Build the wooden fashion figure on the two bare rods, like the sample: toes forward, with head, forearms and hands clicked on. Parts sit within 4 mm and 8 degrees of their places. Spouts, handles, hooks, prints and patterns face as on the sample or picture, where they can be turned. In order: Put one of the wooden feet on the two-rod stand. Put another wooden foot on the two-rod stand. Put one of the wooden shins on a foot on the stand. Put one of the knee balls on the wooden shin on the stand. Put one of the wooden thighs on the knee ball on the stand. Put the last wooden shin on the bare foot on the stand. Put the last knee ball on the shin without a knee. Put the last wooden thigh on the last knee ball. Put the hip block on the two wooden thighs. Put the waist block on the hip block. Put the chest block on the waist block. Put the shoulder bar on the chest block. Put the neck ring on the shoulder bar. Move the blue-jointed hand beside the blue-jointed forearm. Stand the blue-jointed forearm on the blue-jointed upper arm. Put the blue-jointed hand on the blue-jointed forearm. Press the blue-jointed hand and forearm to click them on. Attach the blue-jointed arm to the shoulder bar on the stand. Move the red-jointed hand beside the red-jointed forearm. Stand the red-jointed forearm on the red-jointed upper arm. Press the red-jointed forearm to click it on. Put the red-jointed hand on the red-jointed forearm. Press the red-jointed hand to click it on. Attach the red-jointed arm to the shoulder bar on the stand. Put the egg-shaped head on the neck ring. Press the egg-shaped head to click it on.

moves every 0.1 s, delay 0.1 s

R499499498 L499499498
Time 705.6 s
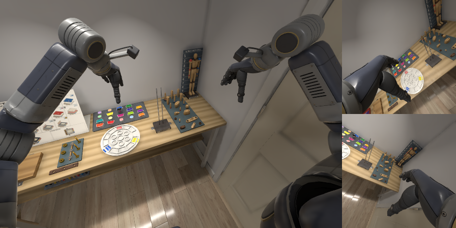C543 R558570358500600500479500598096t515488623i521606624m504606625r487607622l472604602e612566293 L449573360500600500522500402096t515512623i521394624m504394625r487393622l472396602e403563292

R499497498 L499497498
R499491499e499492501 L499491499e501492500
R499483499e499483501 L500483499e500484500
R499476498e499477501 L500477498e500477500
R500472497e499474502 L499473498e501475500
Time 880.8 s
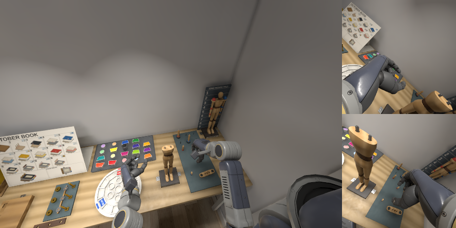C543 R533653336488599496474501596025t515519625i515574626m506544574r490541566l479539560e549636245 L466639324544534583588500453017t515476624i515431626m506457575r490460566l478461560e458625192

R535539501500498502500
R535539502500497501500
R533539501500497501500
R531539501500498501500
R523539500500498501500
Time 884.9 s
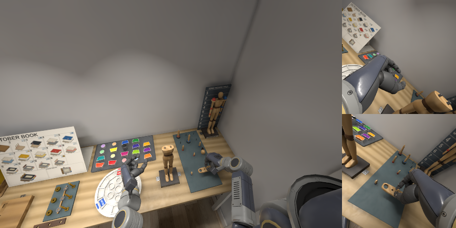C543 R550682336484599495468500595000t515537624i516555626m507544567r490540559l479540554e548636241 L466639324544534583588500453017t515476624i515431626m506457575r490460566l478461560e458625192

R476451497500502501500
R475451498m500500497l500501498
R476451499500502500500
R476452498m500501498r499501499
R476452498500502500500
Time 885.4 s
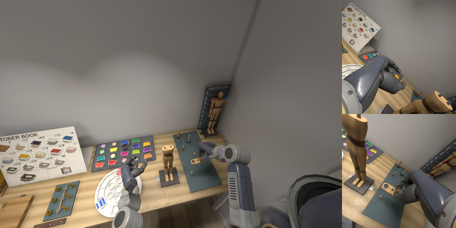C543 R537655335483599496472499596000t515537624i516555626m507544563r490541557l478541551e549636243 L466639324544534583588500453017t515476624i515431626m506457575r490460566l478461560e458625192

R475451498
R475451498499502500500
R474453498
R474456498500501501500
R477464497500502500500
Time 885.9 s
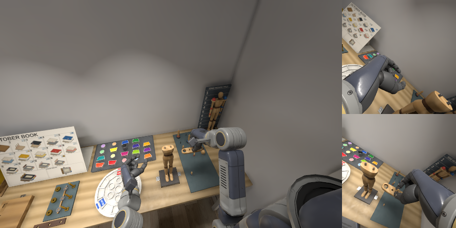C543 R523629335483599496476500597000t515537624i516555626m507545563r490542556l478541551e544636262 L466639324544534583588500453017t515476624i515431626m506457575r490460566l478461560e458625192

R480473497e482491528
R478479497500501500500
R473483497
R467491497
R464498498
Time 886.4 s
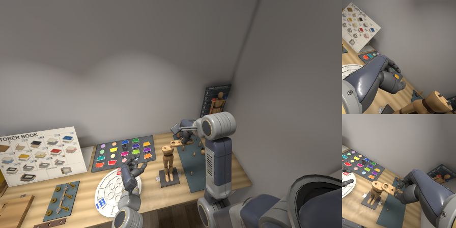C543 R510614334483599497478500598000t515537624i516555626m507545563r490542556l478541551e535631276 L466639324544534583588500453017t515476624i515431626m506457575r490460566l478461560e459625192

R469502498500501501500
R479502498
R490502498500500500500
hold
hold
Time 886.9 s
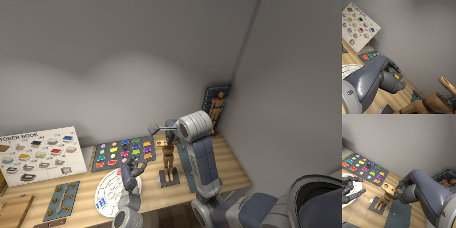C543 R497614333483599497479500598000t515537624i516555626m507545563r490542556l478541551e532631276 L466639324544534583588500453017t515476624i515431626m506457575r490460566l478461560e459625192

hold
hold
hold
R501506497504498501500
R501511496507495501500
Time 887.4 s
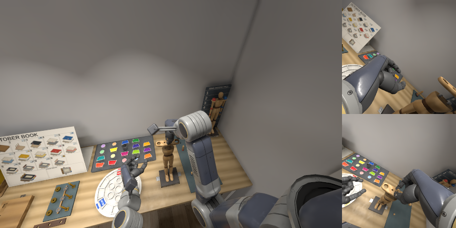C543 R497615333483598497478499598000t515537624i516555626m507545563r490542556l478541551e532631276 L466639324544534583588500453017t515476624i515431626m506457575r490460566l478461560e459625192

R501511496
R501508498
R500506500
R500505500
R500504499t502511497r500501500
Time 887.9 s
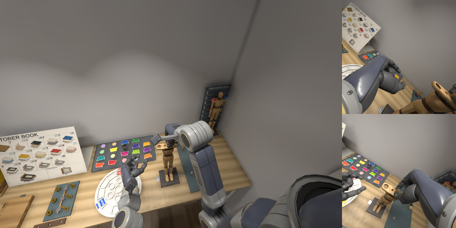C543 R497620333482598502475494597000t515537624i516555626m507545563r490542556l478541551e537634269 L466639324544534583588500453017t515476624i515431626m506457575r490460566l478461560e459625192

R501504499
R501504498
R500504498
R500502499
hold
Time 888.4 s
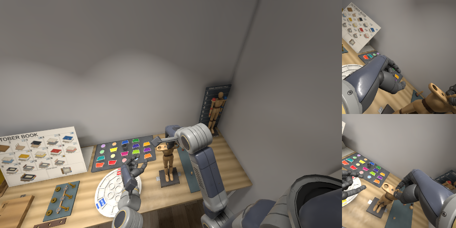C543 R497622333482598502475494597000t516536624i516555626m507545563r490543556l478541551e538635267 L466639324544534583588500453017t515476624i515431626m506457575r490460566l478461560e459625192

hold
hold
Rt501509498i502491497
Rt500503499i500497499
Rt500499500i500501500
Rt500498500i499502500
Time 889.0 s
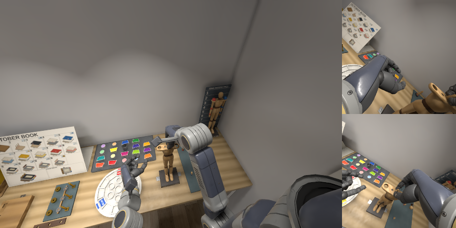C543 R497622333482598502475494597000t516536625i516556626m507545563r490543556l478541551e539635266 L466639324544534583588500453017t515476624i515431626m506457575r490460566l478461560e459625192

Rt500497500i500503500
Rt500496500i499504500
Rt500491500i499510500m500499505r500499502l500499501
Rt500493500m500499504r500498506l501498505
Rm500499508r500499505l500499504
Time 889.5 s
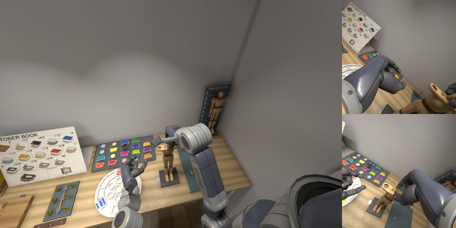C543 R497622333482598502475494597010t515529625i515563626m507544565r490542557l478541552e539635266 L466639324544534583588500453017t515476624i515431626m506457575r490460566l478461560e459625192

Rm500500505r500499503l500499503
Rr500500502l500500502
Rm500500502r500500502
Rm499500502r500500502l501500502
Rr500500502
R501499499m500500502r500500502l500500502
R507496498m500500502r500500502l500500502
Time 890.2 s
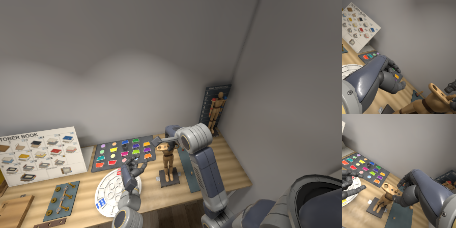C543 R497622333482598502475494597015t515526625i515568626m506543572r490541564l479539558e539635266 L466639324544534583588500453017t515476624i515431626m506457575r490460566l478461560e459625192

R515492497
R525489498500502500500r500499501
R533491501500504500500
R531506510500509500500
R525523518499514499500
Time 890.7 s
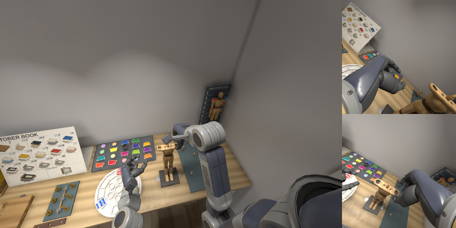C543 R507619333482598502478494597015t515526625i515568626m506543574r490540566l478539559e539634268 L466639324544534583588500453017t515476624i515431626m506457575r490460566l478461560e459625192

R522531522498517499500
R521532523499517499500
R521532523500517499500
R521532523499517499500
R521532522499518499500
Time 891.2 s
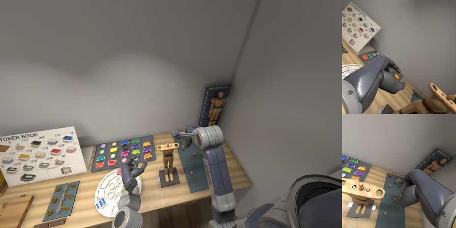C543 R520634345485599505507496600015t515526625i515568626m506543574r490540566l478539559e544636260 L466639324544534583588500453017t515476624i515431626m506457575r490460566l478461560e459625192

R521532523500518499500
R521532523500517499500
R521531523499517499500
R521531523499517499500
R521532523499517499500
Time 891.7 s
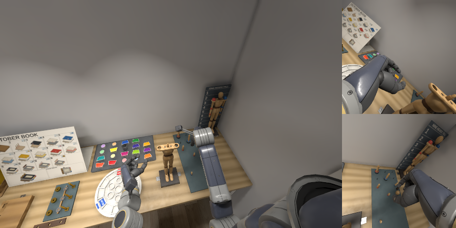C543 R532653358488599506539499592015t515526625i515568626m506543574r490540566l478539559e543636261 L466639324544534583588500453017t515476624i515431626m506457575r490460566l478461560e459625192

R520531523500518499500
R520531523500518499500
R521532523499517499500
R521532523499517499500
R520531523499517499500
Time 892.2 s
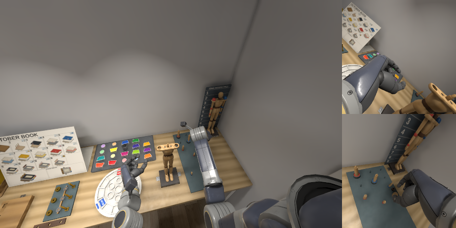C543 R543671372492599507567500575015t515526625i515568626m506543574r490540566l478539559e540634270 L466639324544534583588500453017t515476624i515431626m506457575r490460566l478461560e459625192

R520531521499517499500
R517533514500513499500
R513533507500509499500
R509526500
R505517497
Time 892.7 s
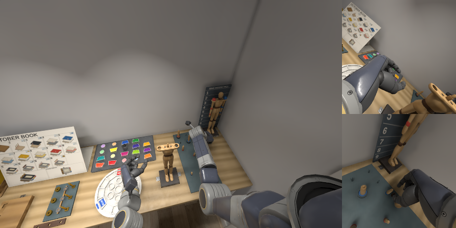C543 R553689381495600507584500555015t515526625i515568626m506543574r490540566l478539559e537629284 L466639324544534583588500453017t515476624i515431626m506457575r490460566l478461560e459624191

R502508497
R500502498
hold
hold
hold
R501503498500501500500
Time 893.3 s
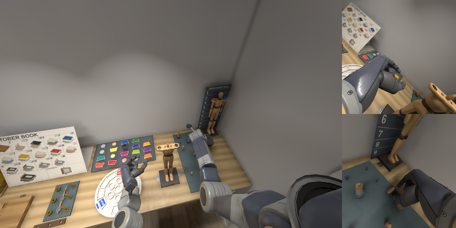C543 R554694381496600507584500554015t515526625i515568626m506543574r490540566l478539559e538629284 L466639324544534583588500453017t515476624i515431626m506457575r490460566l478461560e459624191

R502508496
R503514495
R503517495
R502514495
R501508496
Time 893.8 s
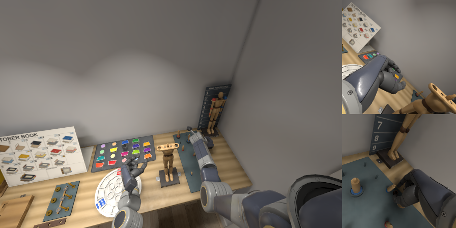C543 R556700379496600507585500553015t515526625i515568626m506543574r490540566l478539559e539629284 L466639324544534583588500453017t515476624i515431626m506457575r490460566l478461560e459624191

R501504498
hold
R500499499
hold
Rt500505500i501493500
Rt500506500
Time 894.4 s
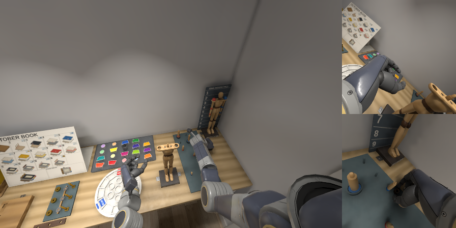C543 R556703378496600507585500553015t515526625i515568626m506543574r490540566l478539559e539629284 L466639324544534583588500453017t515476624i515431626m506457575r490460566l478461560e459624191

Ri501492500
Rt500505500i501492500
Rt499505500i500493500
Rt499501500i500495499
Rt501506498i501492497m500500499r500500499l501500499
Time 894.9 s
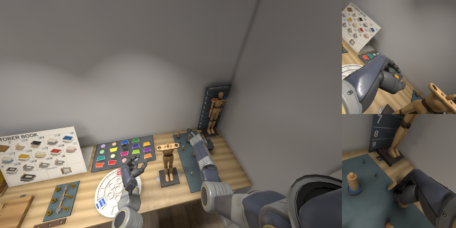C543 R556702378496600507585500553004t515532625i516559627m506543574r490540566l478539559e539629284 L466639324544534583588500453017t515476624i515431626m506457575r490460566l478461560e459624192

Rt502509497i502491496m500500497r500500497l501500497
R500498499
R500491499t501510497i501491497m500500497r500500497
R499483499m500500497r500500497l500500498
R496474496500496500500m500500497l500500498
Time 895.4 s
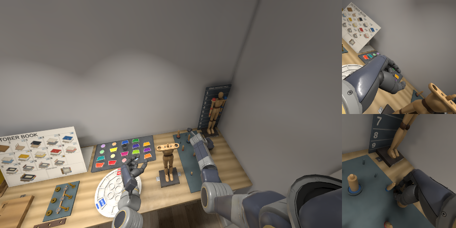C543 R556700378496600507585500553003t515533624i516558626m506544571r490540562l479540557e539629283 L466639324544534583588500453017t515476624i515431626m506457575r490460566l478461560e459624191

R492467492500491500500m500500497r500500497l500500498
R487466489500487500500m500500497l500501498
R483467487500484500500
R482468486500483500500m500500497r500501498l500501498
R483468486500483500500
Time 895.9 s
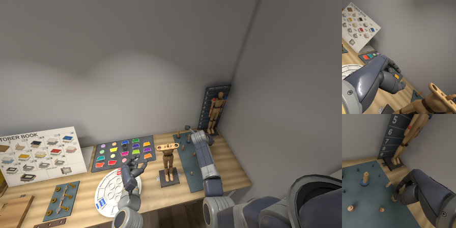C543 R550683374494600506571500570003t515533624i516558626m506544567r490540559l478540554e540633274 L466639324544534583588500453017t515476624i515431626m506457575r490460566l478461560e459624192

R483468486500483500500
R482469486500483501500t502509498m500501499r500502499
R482469486500483501500
R483468486500482500500
R483468486500482500500
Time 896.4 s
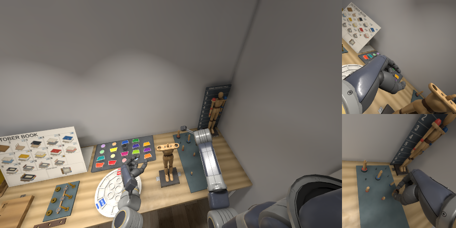C543 R540666366492600505545499589004t515532625i516558626m506545564r490542557l478541552e542635265 L466639324544534583588500453017t515476624i515431626m506457575r490460566l478461560e459625192

R483468486499483500500
R483469486499483500500
R482469487500483500500
R482468486500483500500
R483468486500483500500
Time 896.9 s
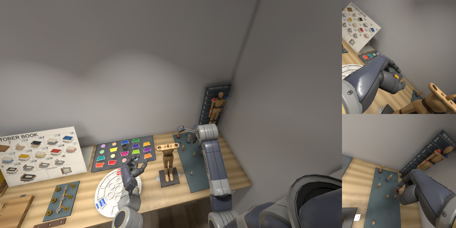C543 R530649359492600502514500599004t515532625i516558626m506545564r490542557l478541552e543635264 L466639324544534583588500453017t515476624i515431626m506457575r490460566l478461560e459625192

R483468486500483500500
R483468486499483500500
R483468486499483500500
R482469486500482501500
R482469486500482501500
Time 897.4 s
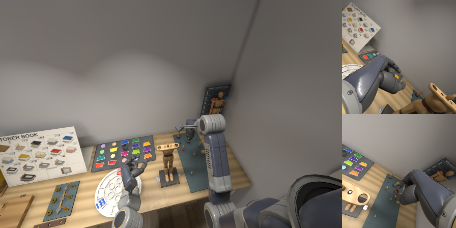C543 R521631352492600499481500598004t515532625i516558626m506545564r490542557l478541552e541634271 L466639324544534583588500453017t515476624i515431626m506457575r490460566l478461560e459625192

R483468486500483500500
R483468486500483500500e487489526
R482469486499483500500e486487526
R478472483499484500500
R474476481500486500500e500490519
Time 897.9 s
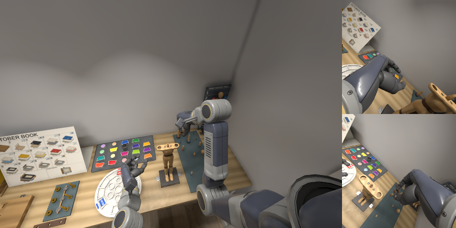C543 R511614344493600496450500587004t515532625i516558626m506545564r490542557l478541552e536629284 L466639324544534583588500453017t515476624i515431626m506457575r490460566l478461560e459625192

R473487478500490500500e504496509
R474497478499495500500e499501499
R478503481499498501500
R484503487
R492502493
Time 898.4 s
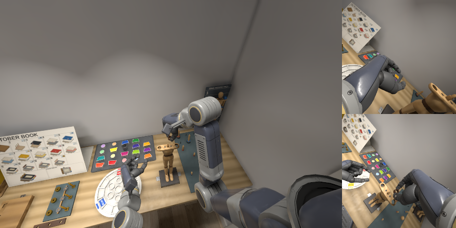C543 R498610334493600495440500580004t515532625i516558626m506545564r490542557l478541552e534627287 L466639324544534583588500453017t515476624i515431626m506457575r490460566l478461560e459624192

hold
hold
hold
hold
hold
R500506499
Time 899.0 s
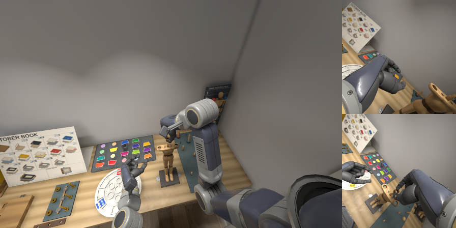C543 R496611333493600494440500580004t515532625i516558626m506545564r490542557l478541552e534627285 L466639324544534583588500453017t515476624i515431626m506457575r490460566l478461560e459625192

R500512499500499499500
R500511499
R500508499500500500500
R500507499
R500507499
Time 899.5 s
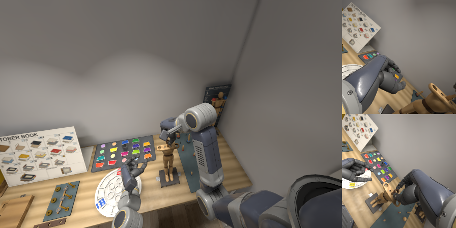C543 R496616333494600494439501579004t515532625i516558626m506545564r490542557l478541552e536629282 L466639324544534583588500453017t515476624i515431626m506457575r490460566l478461560e459625192

R500507499
R501507499
R501507499
R500507499
R500508498
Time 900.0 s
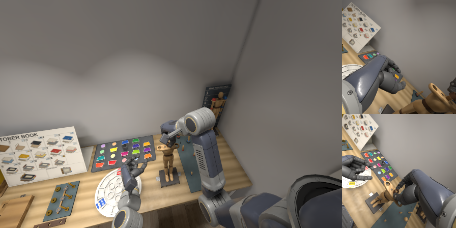C543 R497620333493600494439501579004t515532625i516558626m506545564r490542557l478541552e538631278 L466639324544534583588500453017t515476624i515431626m506457575r490460566l478461560e459625192

R500507498
R500503499
hold
hold
R500500499
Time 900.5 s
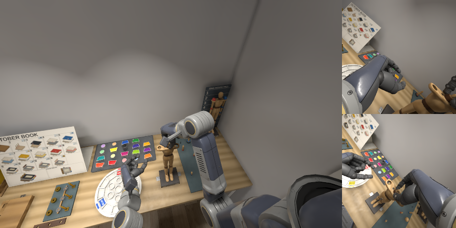C543 R496623333493600494439501579004t515532625i516558626m506545564r490542557l478541552e539632276 L466639324544534583588500453017t515476624i515431626m506457575r490460566l478461560e459625192

Rt501508498i501493498
Rt500503499i500498499
Rt500499500i500501500
Rt500498500i500502500
Rt500497500i499503500
Rt500496500i499505500
Rt500495500i499509500m500500502r500499504l500499503
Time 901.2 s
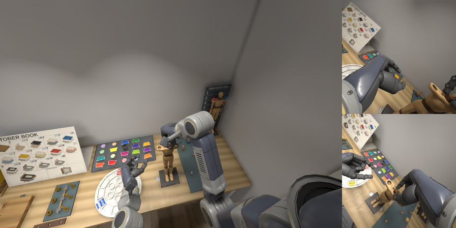C543 R496623333493600494439501579007t515530625i516559626m506545564r490542557l478541552e539632276 L466639324544534583588500453017t515476624i515431626m506457575r490460566l478461560e459625192

Rt500498500i499509500m500497505l500499504
Ri500504500m500499504l500499503
Ri500500499r500500502l500500502
R501498499t500501500i500498500m500500502r500500502l500500502
R506495504m500500502
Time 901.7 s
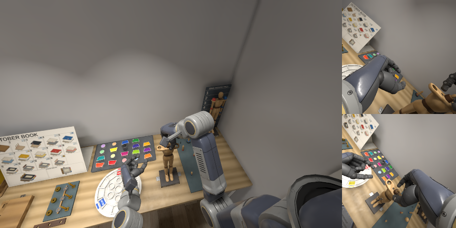C543 R496623333494600494439501579014t515527625i515568626m506543568r490541561l478540556e539632276 L466639324544534583588500453017t515476624i515431626m506457575r490460566l478461560e459625192

R511492510i500499500m500500502r500500502
R515492519500499500500m500500502r500500502l501500502
R515497528501497500500m500500502
R503513531502494499500m500500502r500500502
R491530528504492499500m500500502r500499501l500499501
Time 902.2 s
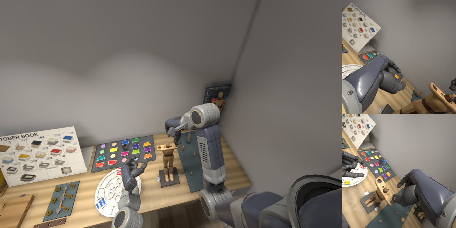C543 R502620342494600495438500578012t515527625i515566625m507543571r490541564l479540559e538630282 L466639324544534583588500453017t515476624i515431626m506457575r490460566l478461560e459625192

R498538521505488498500m500500502
R512537514506486498500r500499501
R521528507506487499500m500501501
R524519501505489499500
R522513499504491499500
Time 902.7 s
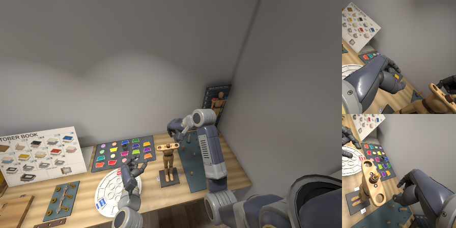C543 R505637353497600502422497563012t515527625i515566625m507543574r490540566l478539560e543632278 L466639324544534583588500453017t515476624i515431626m506457575r490460566l478461560e459624191

R519510497503493499500
R521512495504491499500
R524517493505488498500
R525522489505486498500
R524526485506485498500
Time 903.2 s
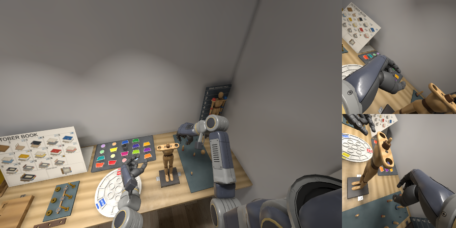C543 R518645352498600509412494547013t515527625i515566625m507544574r490540566l478539560e546634272 L466639324544534583588500453017t515476624i515431626m506457575r490460566l478461560e459625192

R520528483507484498500
R516529481507483497500
R511530479506483497500
R508532478506483498500
R507532478506483498500
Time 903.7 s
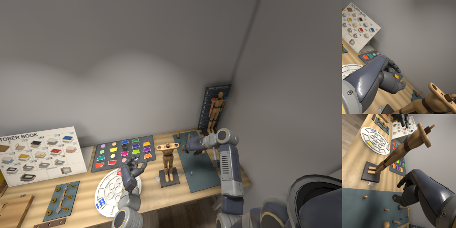C543 R528661343498598520402494518013t515527625i515566625m507544574r490540566l478539560e548636260 L466639324544534583588500453017t515476624i515431626m506457575r490460566l478461560e458625192

R507531478507483497500
R507532477507483497500
R507532478506484498500
R505534485505487498500
R502536492504490498500
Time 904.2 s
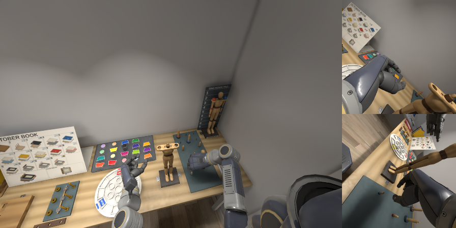C543 R531679332494595531401498486013t515527625i515566625m507544574r490540566l478539560e548636250 L466639324544534583588500453017t515476624i515431626m506457575r490460566l478461560e458625192

R500529499502494499500
R499519503
R499509502
hold
hold
